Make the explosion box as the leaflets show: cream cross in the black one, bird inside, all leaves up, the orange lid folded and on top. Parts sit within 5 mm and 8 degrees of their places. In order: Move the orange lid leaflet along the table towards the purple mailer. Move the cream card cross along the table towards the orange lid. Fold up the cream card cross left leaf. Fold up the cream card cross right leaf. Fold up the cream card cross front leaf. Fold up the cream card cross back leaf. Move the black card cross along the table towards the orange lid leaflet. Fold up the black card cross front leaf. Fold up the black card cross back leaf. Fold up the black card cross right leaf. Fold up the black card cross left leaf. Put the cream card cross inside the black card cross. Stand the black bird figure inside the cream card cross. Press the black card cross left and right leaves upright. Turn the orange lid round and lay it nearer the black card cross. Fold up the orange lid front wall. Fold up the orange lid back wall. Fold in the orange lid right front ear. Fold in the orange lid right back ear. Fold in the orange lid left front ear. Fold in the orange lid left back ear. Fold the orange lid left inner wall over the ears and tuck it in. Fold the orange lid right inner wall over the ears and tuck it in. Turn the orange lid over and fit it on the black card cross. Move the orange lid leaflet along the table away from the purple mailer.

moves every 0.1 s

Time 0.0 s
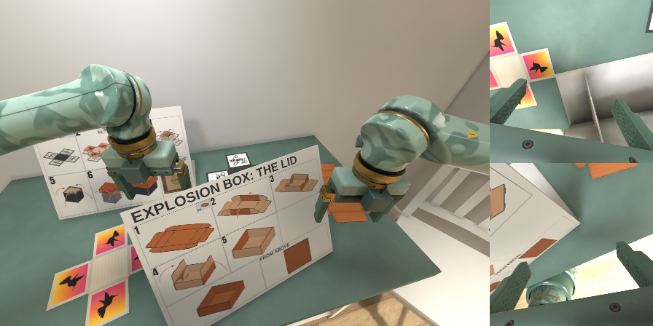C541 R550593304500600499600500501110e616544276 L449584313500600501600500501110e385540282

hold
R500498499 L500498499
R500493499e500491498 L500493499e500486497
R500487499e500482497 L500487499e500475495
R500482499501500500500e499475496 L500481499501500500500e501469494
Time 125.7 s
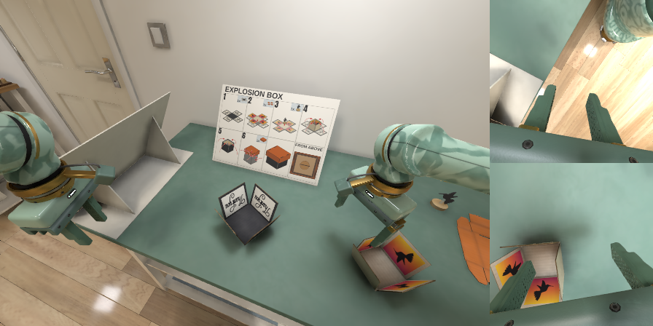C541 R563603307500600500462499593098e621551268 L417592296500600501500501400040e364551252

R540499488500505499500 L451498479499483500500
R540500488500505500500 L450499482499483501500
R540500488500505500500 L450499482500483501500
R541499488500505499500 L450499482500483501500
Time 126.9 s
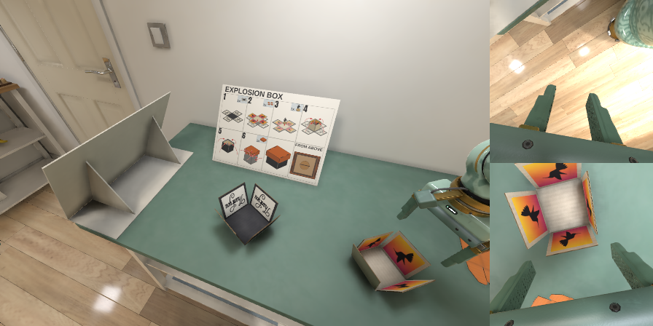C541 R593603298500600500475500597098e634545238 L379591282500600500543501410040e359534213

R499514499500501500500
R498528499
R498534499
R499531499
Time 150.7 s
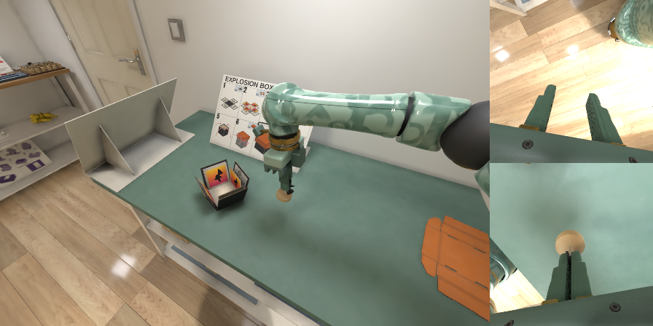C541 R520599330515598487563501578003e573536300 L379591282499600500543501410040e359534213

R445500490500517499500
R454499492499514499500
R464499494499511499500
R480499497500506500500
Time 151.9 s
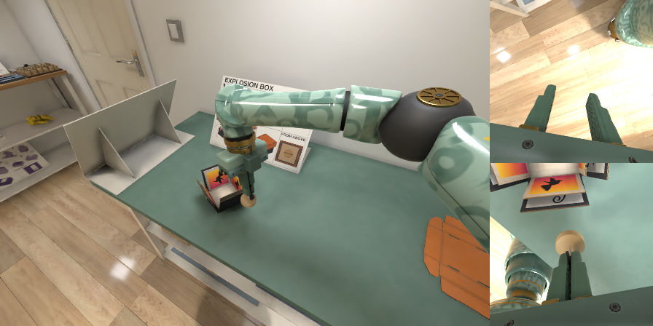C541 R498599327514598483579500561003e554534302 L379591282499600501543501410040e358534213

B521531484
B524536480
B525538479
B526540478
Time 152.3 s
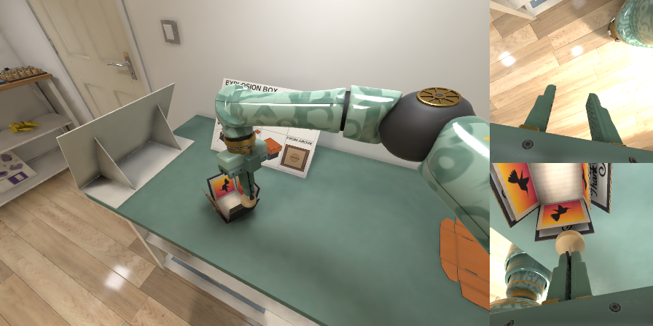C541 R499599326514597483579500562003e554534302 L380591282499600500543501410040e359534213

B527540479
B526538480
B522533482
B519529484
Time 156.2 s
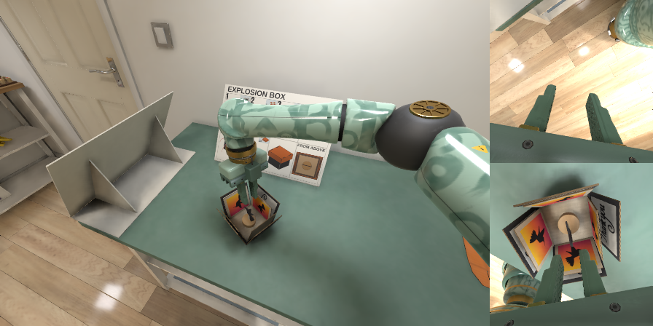C541 R499604326514598483579499562022e555538302 L379591282500600500543501410040e359534213

hold
hold
hold
R503500501500495502478 L513501503500499500460
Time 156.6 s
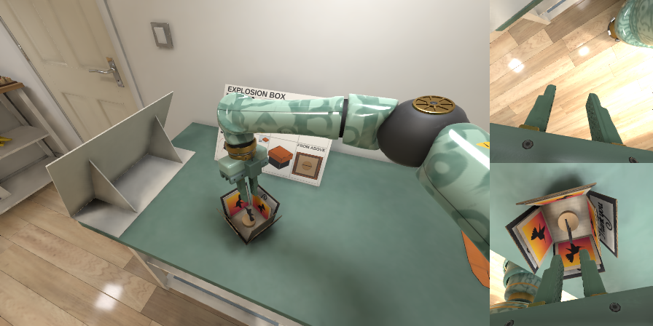C541 R499603326514597483579500561022e554537302 L380591282500600500543501410040e359534213

R506500503499488503500 L527503507500498500500
R509501506499483504500 L540504511500498500500
R509501508500479505500 L547505513500497500500
R510500508500477506500 L551506513500497500500
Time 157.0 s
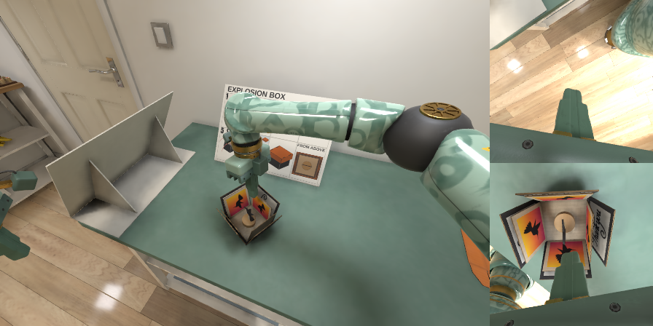C541 R502603329512598485562505578000e559540302 L394593286499600500546501411000e358540224

R510501507500477505500 L552506514500497500500
R511501507501478505500 L552505514500497499500
R510501507501478505500 L551505514500497499500
R510500508501477504500 L552506514500497500500
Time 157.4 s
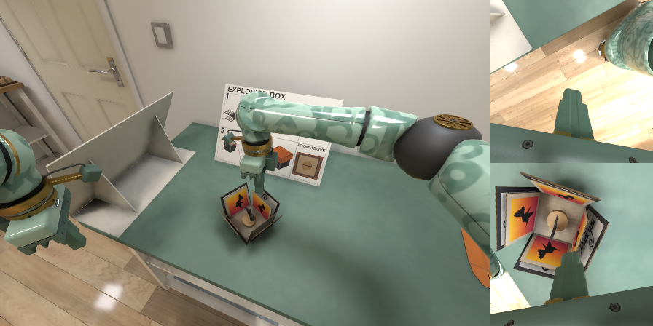C541 R506603332508599489533508594000e564544302 L416596293500600500550500413000e362552246

R510500508501477504500 L552506513500496500500
R511500508501477504500 L552506513500496500500
R511501507501478504500 L551505514500497500500
R510500507502477503500 L552505514500497499500
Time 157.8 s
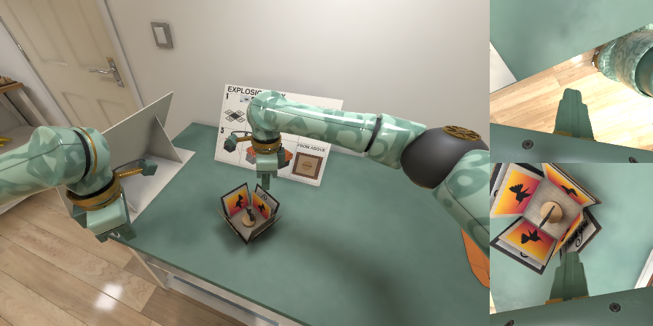C541 R511604335505600492499508600000e569548301 L438598299499600500554500416000e375558268

R510501507502477503500 L551505514501497499500
R510500508502477503500 L551506514501497499500
R510501508502477503500 L551506514500497500500
R510500508502477503500 L552506514500496500500
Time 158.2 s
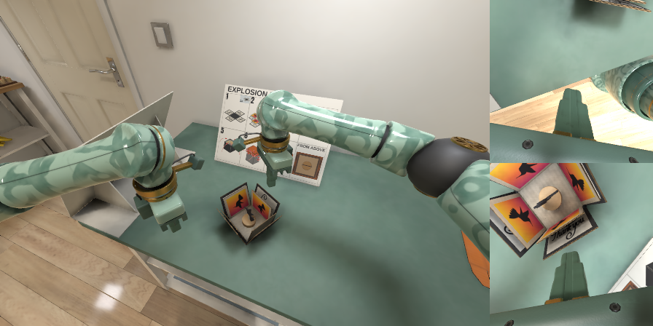C541 R515604339503600496466504594000e573552300 L459601305499600500557500418000e392560285

R510501507502477502500 L550505513501496499500e545505525
R509500506503480502500 L543504511501497499500e539507517
R506500504502485501500 L532504509500498499500
R503499502501492501500 L518502505
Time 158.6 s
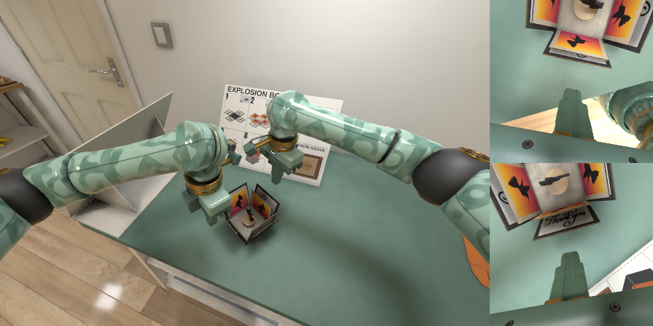C541 R518604342500600500440500580000e576555299 L477603310499600500561501421000e409561293

hold
hold
hold
R498520498501500500500 L501520504501499499500
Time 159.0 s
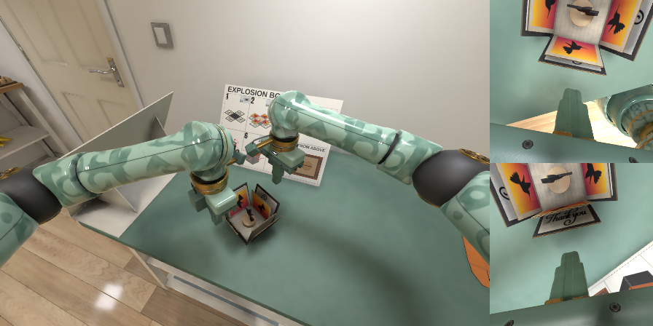C541 R519605342500600500438500579000e576556299 L479603311500600500561500421000e410562294

R496537497 L503537508
R490531493 L509530511
R485511488 L514511513
R483501486 L516502512
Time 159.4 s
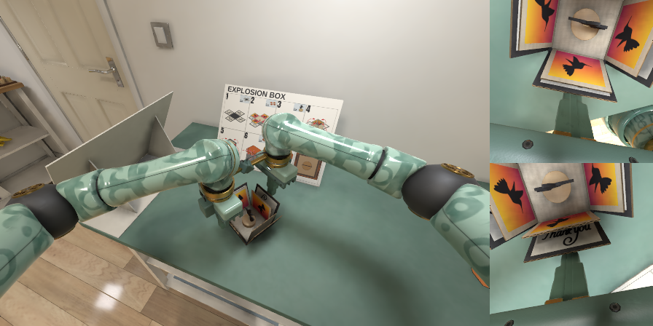C541 R515615339500600500438500579000e574562297 L482614315500600500562500421000e415570292

R486500488 L514500510501499500500e516504503
R489500491 L511500508
R491500493 L509500506
hold
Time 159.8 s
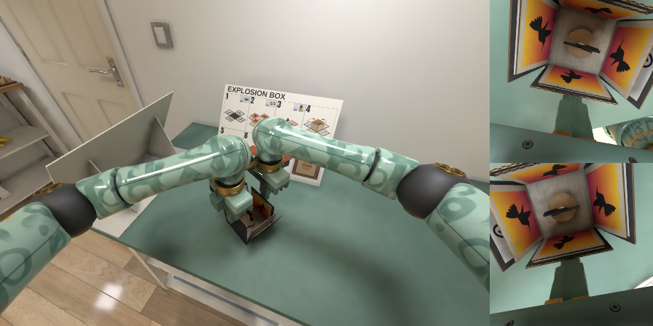C541 R510615335500600501438499579000e572563298 L487614318500600500563500422000e421570294

hold
R500499499 L500499500
hold
hold
hold
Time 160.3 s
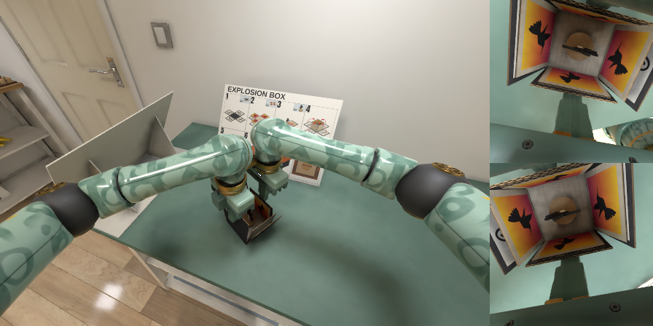C541 R509615335500600501438499579000e572562298 L488614319500600501563500422000e421570294

R510499507 L490499492
R520498513500502499500 L480499486500502500500
R527498509500510500500 L473498490500510500500
R528497499500519500500 L472498500500520500500
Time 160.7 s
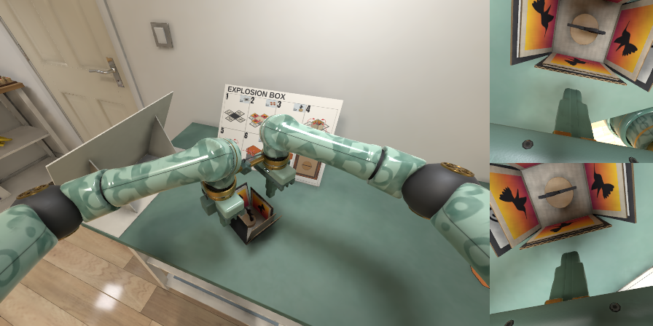C541 R515615338500600500441500580000e576562297 L483614316500600501560501420000e413570292

R524497486500527500500 L477498513500528500500e487508492
R517498475500532500500 L483498523499532500500e498510495
R512499471500533500500 L488498527500533500500
R509499470500534500500 L491499528500534500500
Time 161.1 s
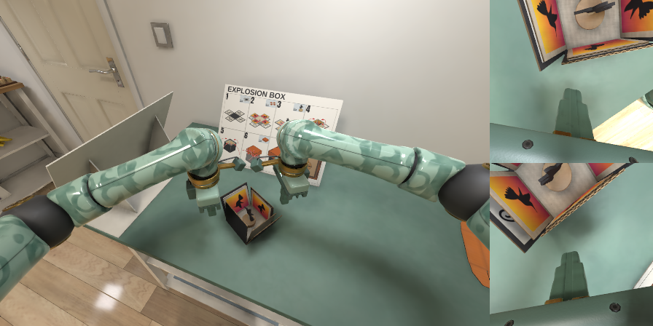C541 R524614330500600501483499599000e587559294 L473613324501600500517500402000e411574290

R503499471500534500500 L496499528501534501500
R497500472499534501500 L502499527501534500500
R490500474499534501500 L510500526501533500500e528508504
R484501475499534501500 L516501525501533500500
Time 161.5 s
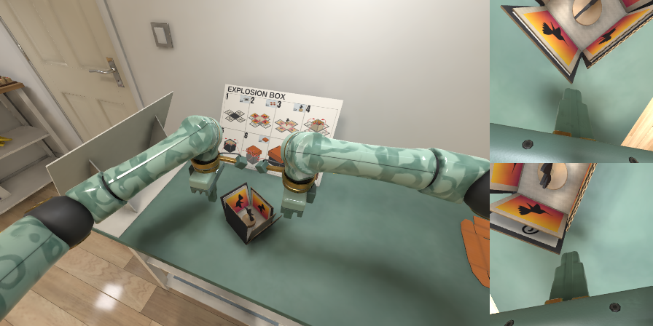C541 R524614319500600501532499595000e591555293 L473613336501600500469500405000e419576291

R480501474499534500500 L520501524501534500500
R479501476500533500500e486495507 L521500523501533500500
R482501479500528500500 L518500519502528500500
R485501485500522501500 L516500514502523500500
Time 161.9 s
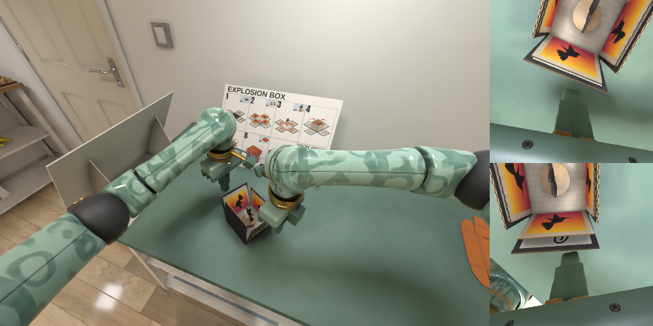C541 R516615309501600501571499570000e586553296 L481613345500600499430500429000e433576293

R486501499500512501500 L515501500502513500500
R485501512 L516501488
R486500515499501500500 L513501484
R489500512 L510500486500500500500
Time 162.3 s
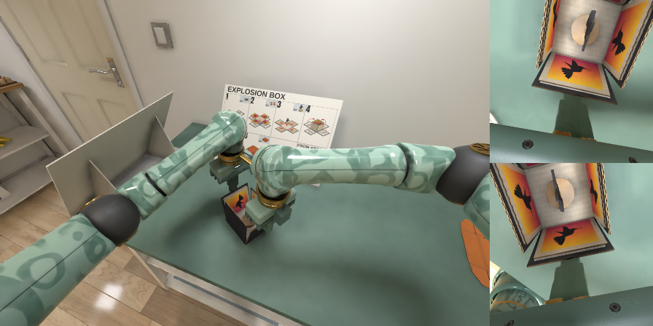C541 R510616311500600500579499562000e580553298 L487614343500600501422501438000e437577293

R493499509 L508499489
R495499507 L507499492
R497499504 L504499495
R500499500 L500499499
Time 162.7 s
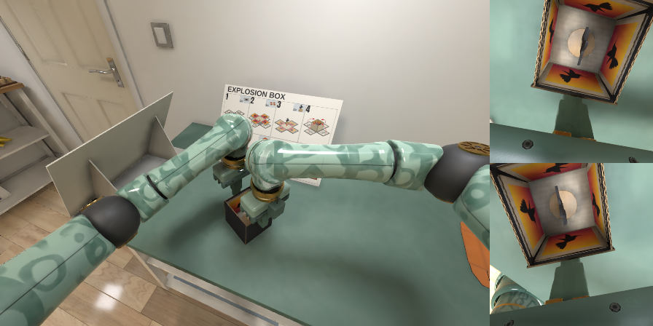C541 R508616314501600500579500562000e577553299 L489614340500600501422501438000e437577292

R508494490 L493494510
R516486479 L484486521
R517475477 L483474521
R513468482 L487468515
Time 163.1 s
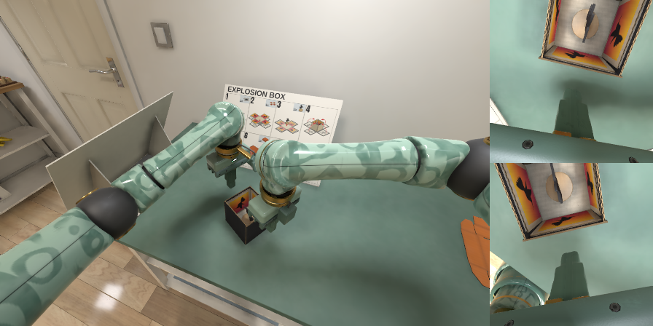C541 R513610308500600501579499561000e584548297 L484608346500600500422500438000e436572295

R507477490 L493476508
R502491496
L500499500
hold
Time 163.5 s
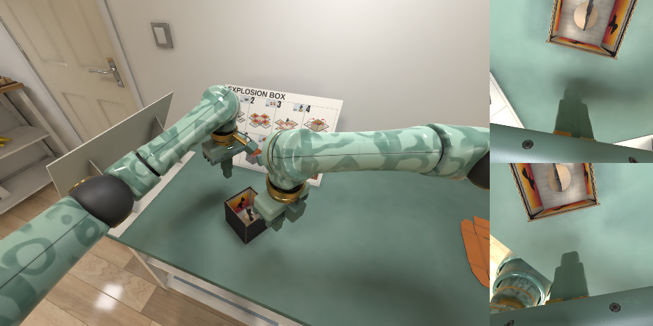C541 R514604306500600501579499561000e586544297 L482602348500600501422501438000e435568296

R503499499500501500540
R513499501500506500540
R526499503500513500540
R540499504500521500540e535499482
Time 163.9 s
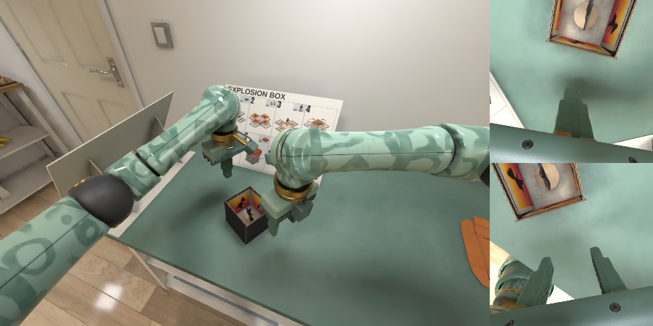C541 R520604306500600500584499554048e591543294 L482602348500600501422501438000e436568296

R549499505500526500540
R552499506500527500533
R553499506500528500500
R553499506500528500500
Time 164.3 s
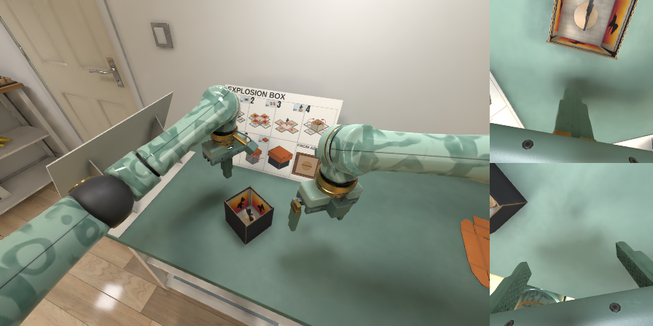C541 R541604309500600501598500518110e608542283 L482602348500600501422501438000e435568296

R552499505500527500500
R544499504500523500500 L500499500
R534499503500518500500
R518499502500510499500
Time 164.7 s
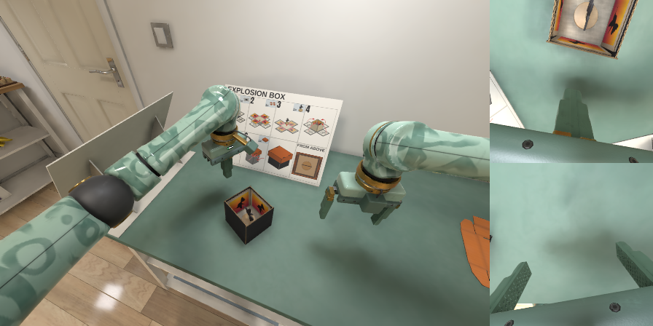C541 R559604311499600501599501485110e619541271 L482602348500600501422501438000e435568296

R507499501
hold
R500500500500500500500
hold
hold
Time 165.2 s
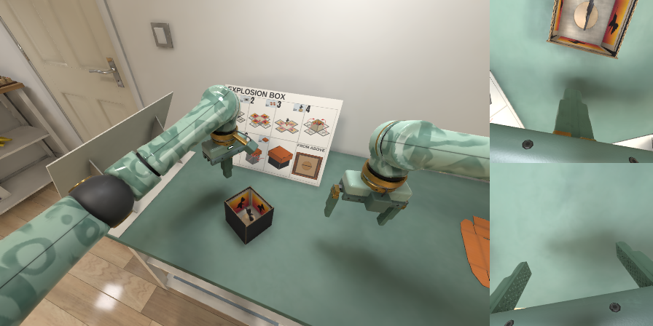C541 R561604311500600501598500481110e620541270 L482602348500600501422501438000e436568296

R499499499 B500495495
B500486487
B499475478
B499465470
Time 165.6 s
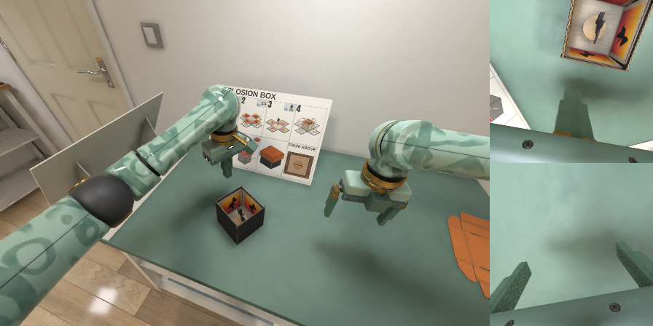C541 R561604311500600500598500481110e621541270 L483602348501600501422501438000e436568296

B499458463
B498452457
B497448453
B497445452
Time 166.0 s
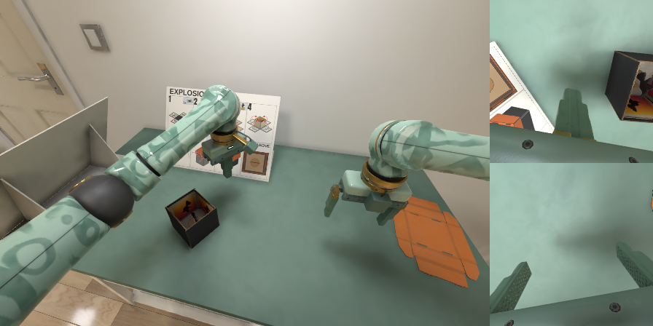C541 R561604311500600500598500481110e620541270 L482602348500600500422501438000e436568296

B498445452
B498446453
B498452457
B498458462
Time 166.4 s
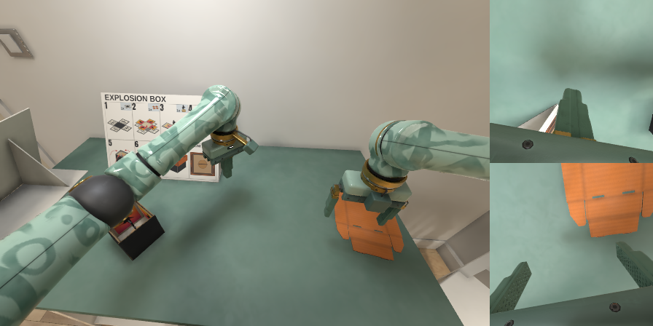C541 R560604311500600500598500481110e619541270 L482602348500600500422500438000e435568296

B499466469
B499475478
B500485488
hold
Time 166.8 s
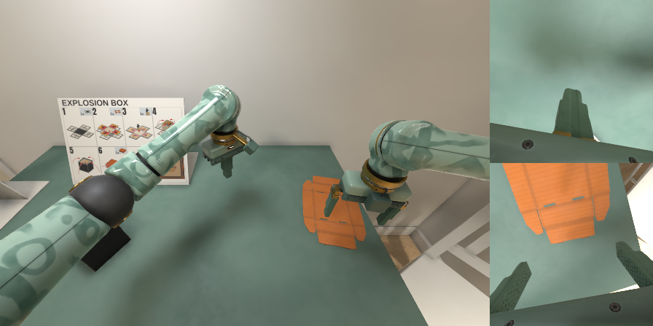C541 R560604311500600501598500481110e619541270 L482602348500600501422500438000e435568296

hold
hold
hold
hold
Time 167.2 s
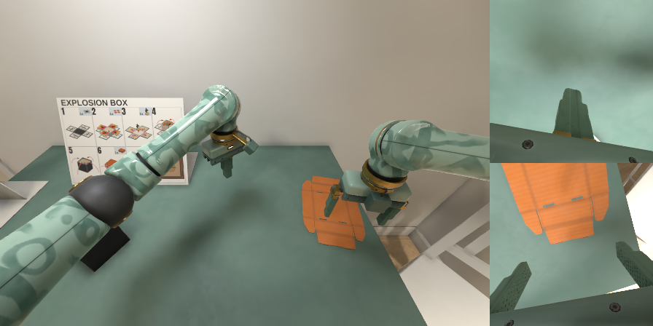C541 R561604311500600501598500481110e620541270 L482602348500600501422501438000e436568296

hold
hold
L489498492500495500500
L478496485500488500500
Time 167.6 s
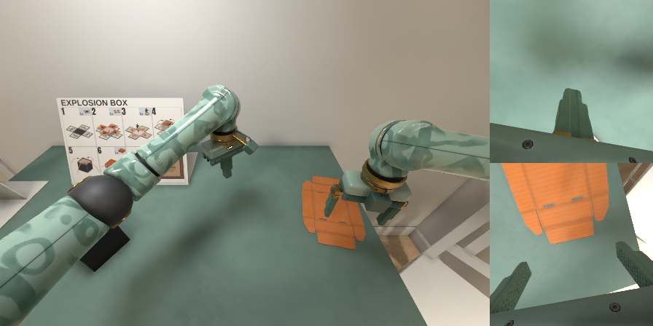C541 R561604311500600500598500481110e620541270 L481602347500600501423501436000e433568296

L465495478500483500500
L458494473499479500500
L455494470499478500500
L455493470499477500500
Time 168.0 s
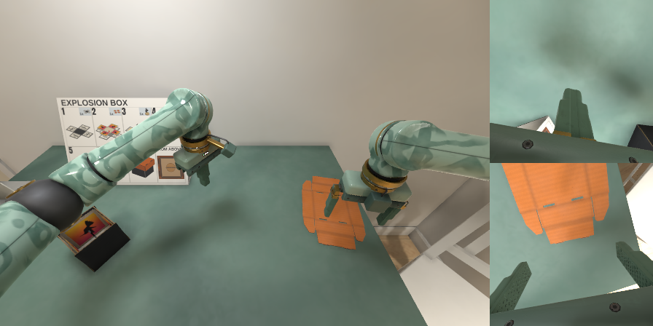C541 R561604311500600500598500481110e620541270 L465600337500600502444502417000e411567292

L455493470498477500500
L455493470498477500500e451489477
L455493470499477500500e454489474
L455494470499478501500e456488471
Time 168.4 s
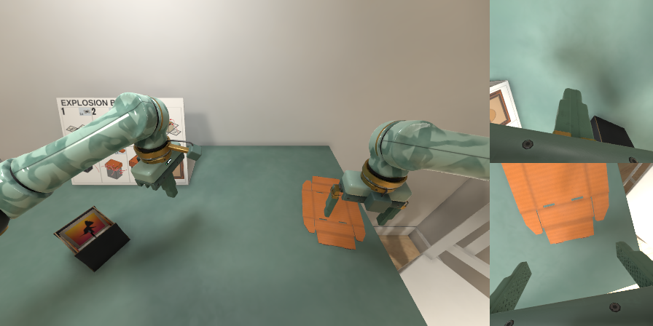C541 R561604311500600500598500481110e620541270 L447597325501600502474502403000e390563283

L455493470498478501500
L455493470498477500500
L455493470499477500500
L455494470499477500500
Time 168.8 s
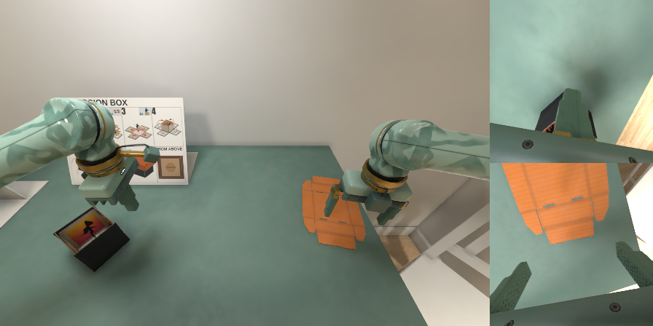C541 R561604311500600501598500481110e620541270 L428595312500600501506501400000e373557267

L456493471499477500500
L456493471499478500500
L462494475499481501500
L471496480499485501500
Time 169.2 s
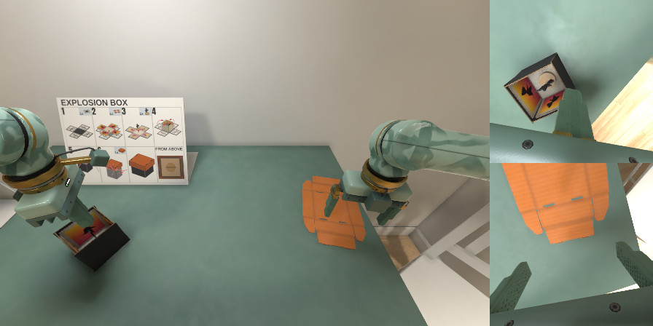C541 R561603311500600501598500481110e620541270 L411592301500600501536501407000e363550249

L483497489
L494499496500497500500
hold
hold
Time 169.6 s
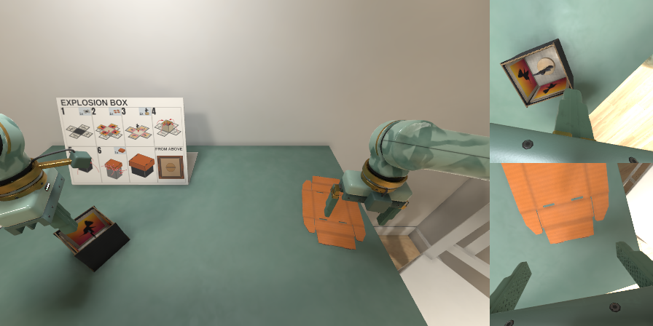C541 R561604311500600501598500481110e620541270 L407592298500600501543501410000e361548243

hold
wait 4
R500513499
R499529498
R498543498500501500500
